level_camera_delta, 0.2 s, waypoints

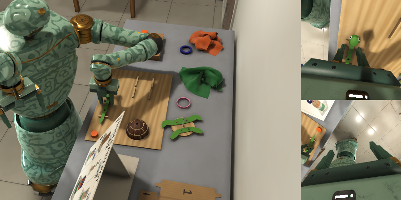R -409 812 677, 0 100 0, -74 0 -68, 110. L -188 1019 918, 0 100 1, 99 0 -15, 36. Base. Camera 1047, 0 74 67, 100 0 0

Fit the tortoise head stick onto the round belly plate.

R500500500 L500500500500500500464 B500500500
